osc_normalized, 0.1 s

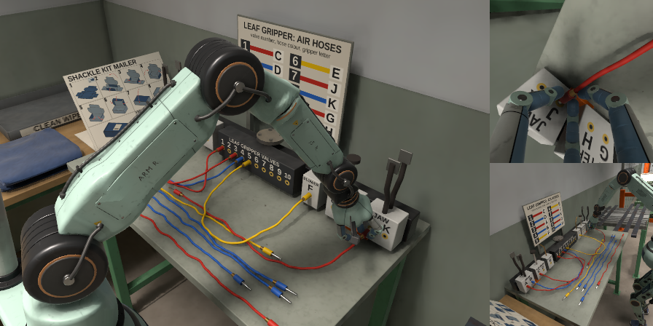R 600 -198 55, 44 -15 -88, -10 97 -22, 17, tips 0 -21 145, 15 10 146, -8 7 145. Base. Camera -136 -529 752, 59 60 -54, 71 -70 0

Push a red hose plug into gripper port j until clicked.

[-0.011, -0.002, -0.006, -0.004, 0.002, 0.006, 0.80, 0.000, 0.015, 0.004, -0.011, -0.004, 0.004, -0.010, 0.007, 0.003, 0.000, 0.000, 0.000]
